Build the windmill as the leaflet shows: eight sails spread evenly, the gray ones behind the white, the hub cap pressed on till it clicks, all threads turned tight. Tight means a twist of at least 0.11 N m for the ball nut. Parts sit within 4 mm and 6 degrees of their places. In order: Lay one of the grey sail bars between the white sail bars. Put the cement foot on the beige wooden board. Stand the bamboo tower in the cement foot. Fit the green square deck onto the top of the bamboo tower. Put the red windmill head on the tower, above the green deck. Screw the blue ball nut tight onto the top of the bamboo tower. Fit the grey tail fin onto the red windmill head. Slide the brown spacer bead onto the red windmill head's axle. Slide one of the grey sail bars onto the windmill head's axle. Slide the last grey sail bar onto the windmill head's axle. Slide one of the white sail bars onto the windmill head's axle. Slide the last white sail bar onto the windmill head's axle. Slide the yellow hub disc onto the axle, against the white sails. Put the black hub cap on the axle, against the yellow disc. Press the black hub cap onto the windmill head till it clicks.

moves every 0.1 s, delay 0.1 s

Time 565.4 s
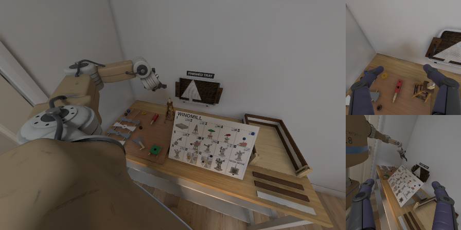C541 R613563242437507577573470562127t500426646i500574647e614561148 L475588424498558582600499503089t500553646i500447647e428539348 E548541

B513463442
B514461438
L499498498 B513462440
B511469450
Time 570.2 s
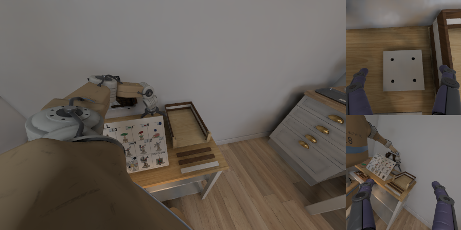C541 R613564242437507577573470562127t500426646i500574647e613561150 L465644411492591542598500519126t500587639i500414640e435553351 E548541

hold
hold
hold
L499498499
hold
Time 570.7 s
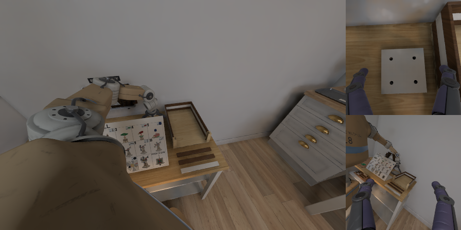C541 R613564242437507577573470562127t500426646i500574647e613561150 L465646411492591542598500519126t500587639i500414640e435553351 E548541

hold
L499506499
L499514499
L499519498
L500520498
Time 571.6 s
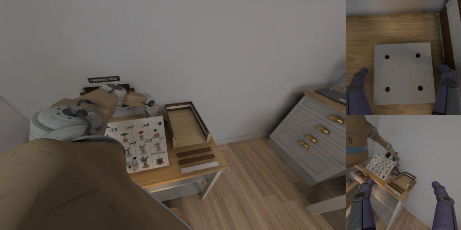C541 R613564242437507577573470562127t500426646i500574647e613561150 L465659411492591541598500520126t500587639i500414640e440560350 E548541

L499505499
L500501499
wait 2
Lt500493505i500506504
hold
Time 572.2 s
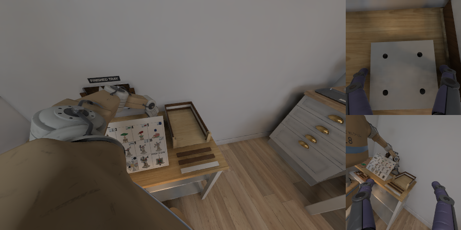C541 R613564242437507577573470562127t500426646i500574647e613561150 L465661411492591541598500519126t500587639i500414640e441561350 E548541

Lt500492504i500506504
Lt500494503i500507504
Li500507504
Li500507503
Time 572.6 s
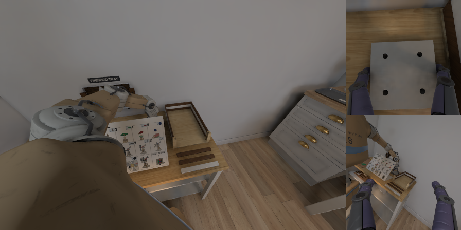C541 R613564242437507577573470562127t500426646i500574647e613561150 L465661411492591541598500519126t500577645i500422645e441561350 E548541

Lt500499500i500507503
Lt500489503i500521506
Lt500478505i500535507
Lt500475506i500539506
Lt500476506i500540505
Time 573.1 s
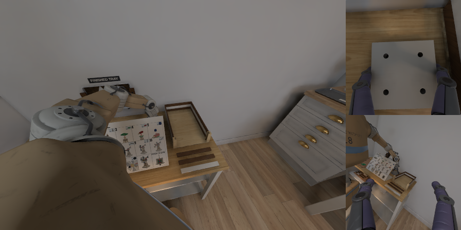C541 R613564242437507577573470562127t500426646i500574647e613561150 L465661411492591541598500520126t500572646i500430647e441561350 E548541

Lt500473507i500541504
Lt500474506i500540504
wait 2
L499495499
L499491499
L499487499
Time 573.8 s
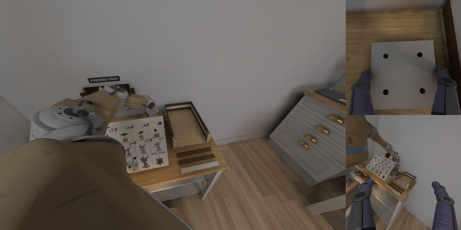C541 R613563242437507577573470562127t500426646i500574647e613561150 L465660411492591541598499519126t500572646i500430647e440561350 E548541

L500484499
L500483499
L500484499
L501485498
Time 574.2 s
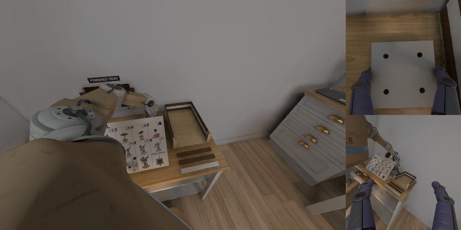C541 R613563242437507577573470562127t500426646i500574647e613561150 L464657411492591542598500519125t500572646i500430647e439559350 E548541

hold
hold
hold
hold
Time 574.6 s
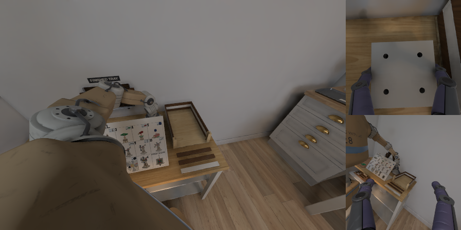C541 R613563242437507577573470562127t500426646i500574647e613561150 L465654411492591542598500519125t500572646i500430647e438557350 E548541

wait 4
L501495498
hold
hold
hold
L500485498
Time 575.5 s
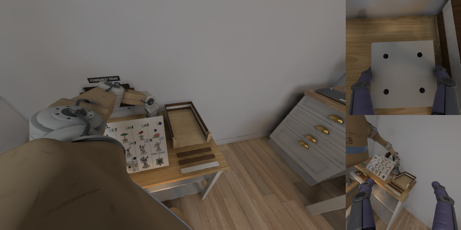C541 R613563242437507577573470562127t500426646i500574647e613561150 L465654411492591542598500519125t500572646i500430647e438557350 E548541

L500475498
L500467498
L500465498
L500464498
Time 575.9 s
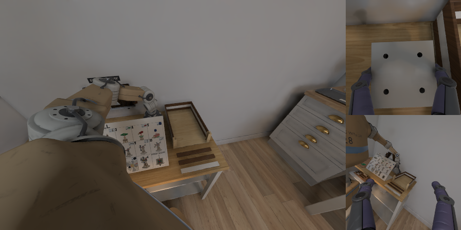C541 R613563242437507577573470562127t500426646i500574647e613561150 L465644411492591542598499519125t500572646i500430647e434552350 E548541

L500464498
L500468498
L501473498
L500482498
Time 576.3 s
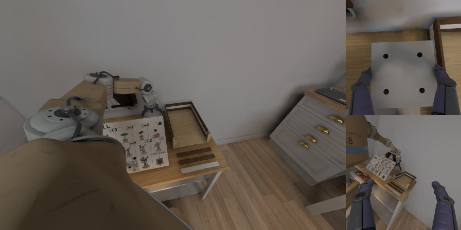C541 R613563242437507577573470562127t500426646i500574647e613561150 L465633411492591542598500519125t500572646i500430647e431547350 E548541

hold
hold
hold
hold
R499496498 L500492498t500474506i500539504e505496502
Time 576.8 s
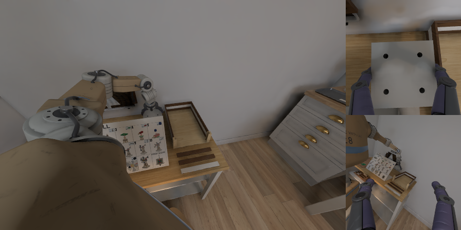C541 R613563242437507577573470562127t500426646i500574647e613561150 L465632411492591542598500519125t500572646i500430647e431547350 E548541

R499491498e501493504 L500487498e503491501
R499485498e501487505 L501480498e502487500
R499480498e501481505 L500476497e502483500
R499475498e502477504 L500471498e502479500
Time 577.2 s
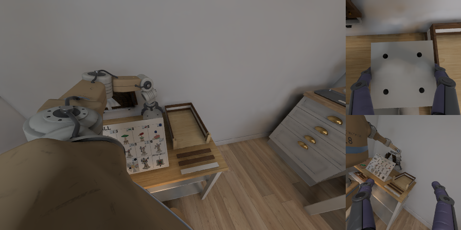C541 R613563242437507577573470562127t500426646i500574647e613561150 L465631411492591541598500519125t500571647i500429646e431547350 E548541

R499470498e502476504 L500467498e502477500
R499472497e502477504 L500468498e502478500
R499473497e502477504 L500469498e502478500
R500476498e502478504 L500473498e502479501
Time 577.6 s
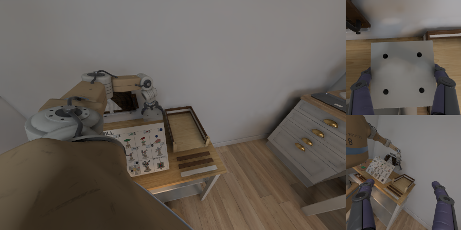C541 R613562242437507577573470562127t500426646i500574647e613561151 L465630411492591542598499519126t500571647i500429646e431548350 E548541

R500478499e502480504 L500475497e502481501
R499481498e501482504 L500476497e502483501
R499480498e501480503 L500476498e503482500
R499479497e501479503 L500475498e503481501
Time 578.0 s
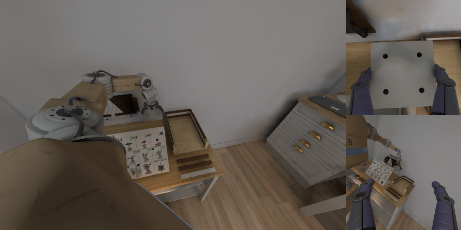C541 R613562243437507577573470562127t500426646i500574647e614562152 L465630411492591541598500520125t500571647i500429646e431548350 E548541

R499477497e501478503 L500473498e503480501
R499478498e501478503 L500474497e502480501
R499478498e501478504 L500474498e503479501
R499476498e501477504 L500472498e503478501
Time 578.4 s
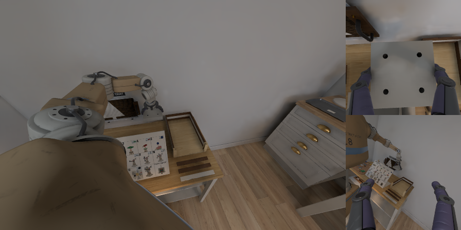C541 R613562243437507577573470562127t500426646i500574647e614562152 L465630411492591541598500519125t500571647i500429646e431549350 E548541

R500474498e501477504 L500470497e502478501
R499477497e502479504 L500473497e502480501
R499479497e501480504 L500475498e503482501
R499480498e501479504 L500476498e503481501
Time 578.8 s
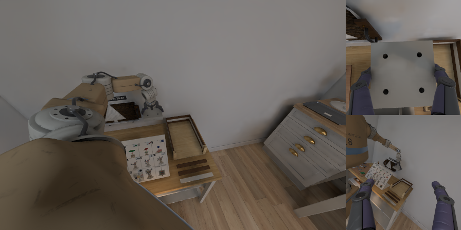C541 R613562242437507577573470562127t500426646i500574647e614562153 L465630411492591542598500519125t500571647i500429646e431549350 E548541

R499483498e501479503 L500479497e504482501
R499489498e501486503 L500485497i500541504e504488501
Re501493504
hold
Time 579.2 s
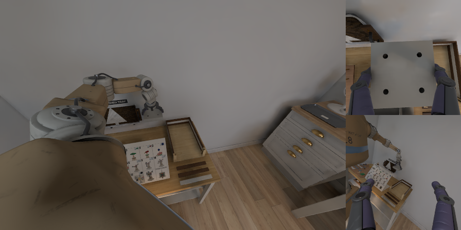C541 R613564243437507577573470562127t500426646i500574647e614563153 L466632411492591542598500520125t500571647i500429646e431550349 E548541

R499498497
hold
hold
hold
B494502504
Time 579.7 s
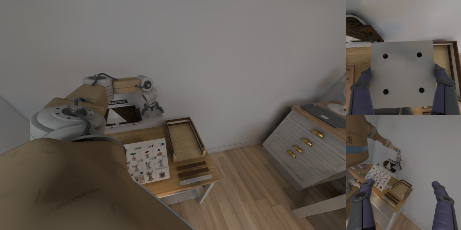C541 R613564242437507577573470562127t500426646i500574647e614563153 L466632411492591542598500519125t500571647i500429646e431550349 E548541

B485505511
B473508520
L494494496500500500500 B462510527
B452513533
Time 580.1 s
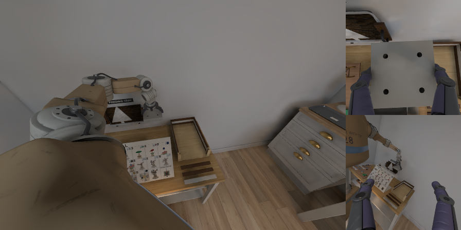C541 R612564242437507577573470562127t500426646i500574647e612563151 L464632410492591541598500520125t500571647i500429646e431550350 E548541

B444515540
B438517545
B434517547
B434517547
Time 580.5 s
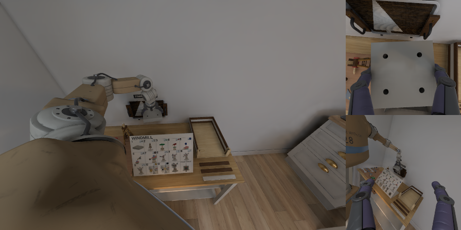C541 R613563242437507577572470562127t500426646i500574647e614563152 L465632411492591541598500519125t500571647i500429646e431550349 E548541

B433518548
B437517546
B443515541
B448514537
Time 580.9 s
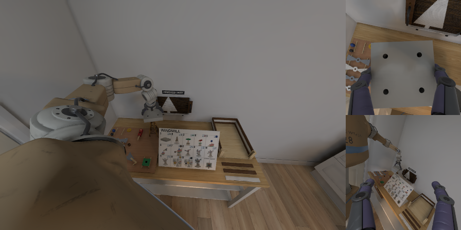C541 R614563242437507577573470562127t500426646i500574647e615563153 L466632411492591541598500519125t500571647i500429646e432550349 E548541

B458512530
B467509524
B479506515
B490503507
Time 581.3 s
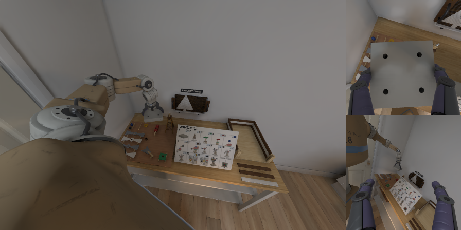C541 R614563243437507577573470562127t500426646i500574647e616563154 L467632411492591541598500519125t500571647i500429646e433551350 E548541

hold
hold
hold
hold
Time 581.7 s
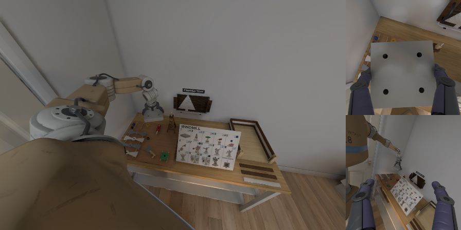C541 R614564243437507577573471562127t500426646i500574647e613563153 L466632411492591541598500519125t500571647i500429646e431551349 E548541

hold
hold
hold
hold
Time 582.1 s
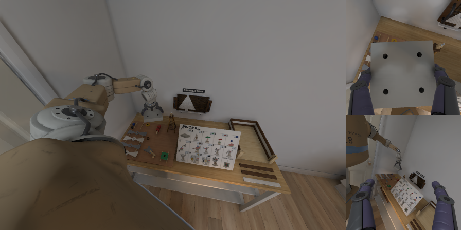C541 R613563242437507577573470562127t500426646i500574647e614563153 L466632411492591541598500519125t500571647i500429646e431550350 E548541

hold
hold
R498500497 L499496497
R499503497e501504503 L499499497e502505501
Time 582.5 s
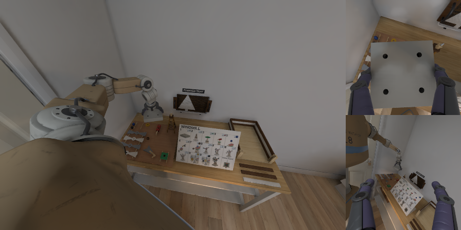C541 R613564242437507577573470562127t500426646i500574647e613563153 L465632411492591541598500519125t500571647i500429646e431551349 E548541

R499508498e502509504 L500504497e502511501
R499513498e502515504 L500509497e502516501
R499517498e501519504 L501513498e502520501
R500522498e501521503 L500518498e503523501
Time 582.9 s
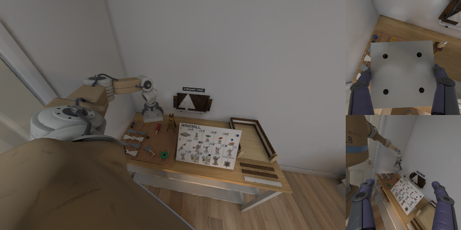C541 R613564242437507577573470562127t500426646i500574647e613563153 L465632411492591541598500519125t500571647i500429646e431551349 E548541

R500526498e501523503 L500522498t500475505i500542504e503525500
R499525497e501523503 L500521497e503525500
R499521497e501521503 L500517497e502523500
R499520497e501520503 L500516498e502522501
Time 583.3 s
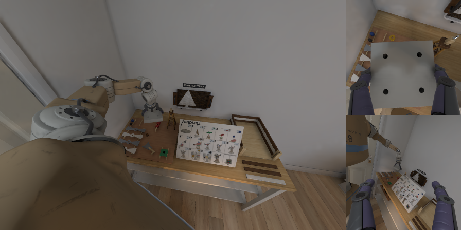C541 R613565242437507577573470562127t500426646i500574647e613564153 L465634411492591541598500519125t500571647i500429646e431552349 E548541

R499519498e502520503 L500515498e502521501
R499520498e501521503 L500515498e502521501
R499519498e502521503 L500514497e502521501
R499520498e501522503 L500517497e502522501
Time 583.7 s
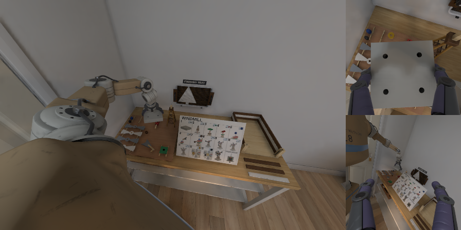C541 R613565242437507577573470562127t500426646i500574647e613564153 L465634411492591541598500519125t500571647i500429646e431552349 E548541

R499520498e501521503 L500517498e503523501
R499521498e501521503 L500517498e503522501
R500518498e502520503 L500514498e502520501
R500520497e502522503 L500515497e502522501
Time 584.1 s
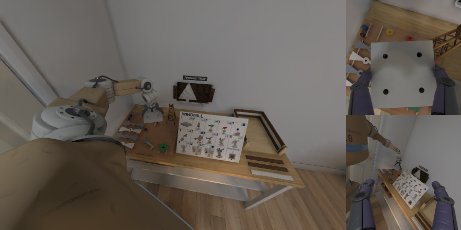C541 R613565242437507577573470562127t500426646i500574647e613564153 L465634411492591541598500519125t500571647i500429646e431553349 E548541

R499522497e501523503 L500518497e502524501
R499521498e501522503 L500517497e502523501
R499520498e501521503 L500517498e502522501
R499520498e501521503 L500516498e502521501
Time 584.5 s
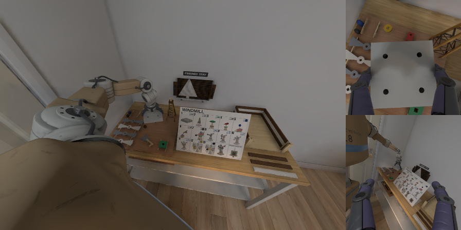C541 R613565242437507577573470562127t500426646i500574647e613564153 L465634411492591541598500519125t500571647i500429646e431553349 E548541

R499519498e501520503 L500515498e502521501
R499518498e501519502 L500514498e502520501
R499518498e501520502 L500515497e502521501
R499519498e501521503 L500514498e502521501
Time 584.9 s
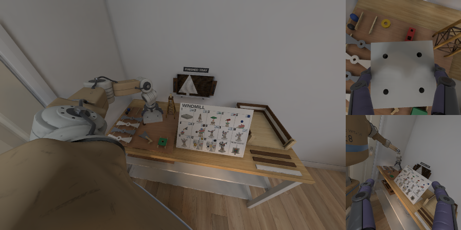C541 R613565242437507577573470562127t500426646i500574647e613564153 L465634410492591541598500519125t500571647i500429646e430553349 E548541

R499517498e502521503 L500513498e502520501
R500512498e502519503 L500508498e501518501
R500507498e502513502 L500503498e502514501
R499502498e501505502
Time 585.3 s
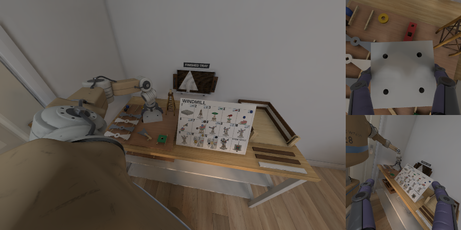C541 R612563242437507577573470562127t500426646i500574647e613564153 L465632410492591541598500519125t500571647i500429646e430553348 E548541

hold
hold
hold
hold
L505497497500503500500
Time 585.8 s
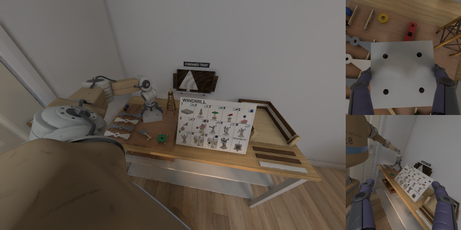C541 R612563242437507577573470562127t500426646i500574647e613564153 L464632410492591541598500519125t500571647i500429646e430553348 E548541

L510498496499507500500
L515499495499510500500
L517500495499511499500
L518500494499511499500
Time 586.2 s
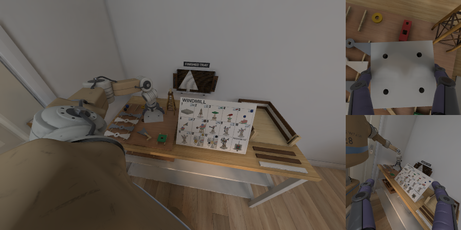C541 R612563242437507577573470562127t500426646i500574647e613564153 L469633410496591541600500509125t500571647i500429646e431554349 E548541

L518500494499512499500
L518500495499512499500t500476505i500543504
L517500495499512500500
L518500495499512500500
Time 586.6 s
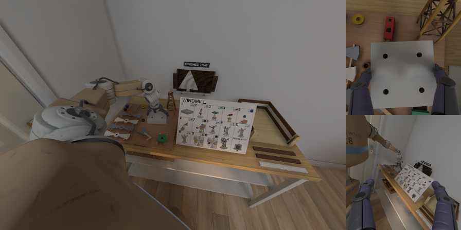C541 R612563242437507577573470562127t500426646i500574647e613564153 L476635408503592540600499494125t500571647i500429646e432554349 E548541

L517502495500511499500
L513507496500509499500
L509512498500506500500
L505514499500504500500
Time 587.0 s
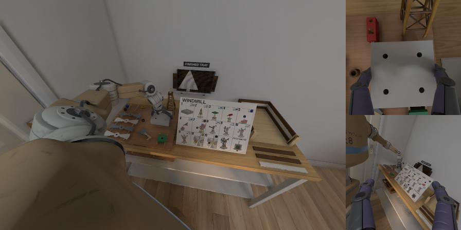C541 R612563242437507577573470562127t500426646i500574647e613564153 L483639407510592538597499477125t500571647i500429646e435557349 E548541

L502513499
L499510499
L500507499
L499504499
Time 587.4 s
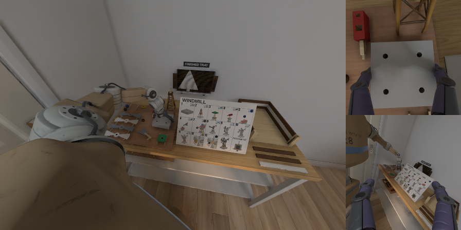C541 R612563242437507577573470562127t500426646i500574647e613564153 L484646408511592538597499475125t500571647i500429646e437560349 E548541

L500502498
hold
hold
hold
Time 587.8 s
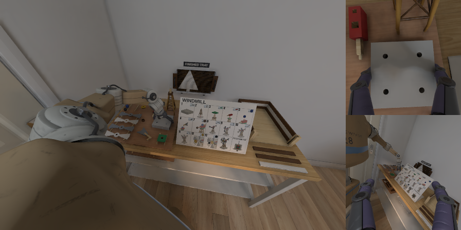C541 R612563242437507577573470562127t500426646i500574647e613564153 L484648408512592538597498475125t500571647i500429646e437561349 E548541

L500500499t500482504i500533505
Lt500494502i500511503
L500500498t500501500i500499500
Lt500503499i500497500
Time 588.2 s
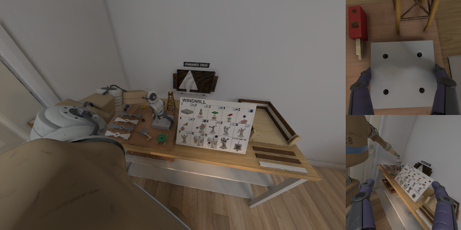C541 R612564242437507577573470562127t500426646i500574647e613564154 L484648408512592538597498475126t500572646i500427646e437561349 E548541

R499499499 Lt500505498i500496499
Lt500512493i500488494
Lt500514492i500488493
Lt500508495
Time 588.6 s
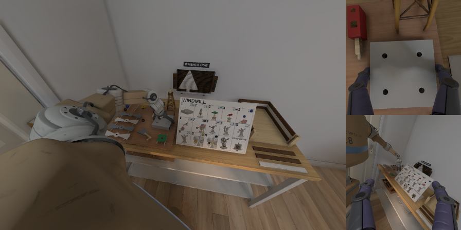C541 R612564242437507577573470562127t500426646i500574647e613564154 L484649408511592538597499475126t500584640i500417641e438561349 E548541

Lt500502499i500497498
Li500501501
hold
hold
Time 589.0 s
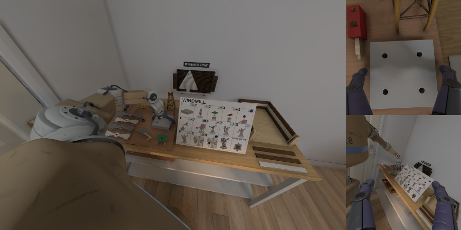C541 R612564242437507577573470562127t500426646i500574647e613564154 L484649408511592538597499475126t500586639i500415640e438561349 E548541

hold
Li500501500
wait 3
L498491498
L498482497
L499475496
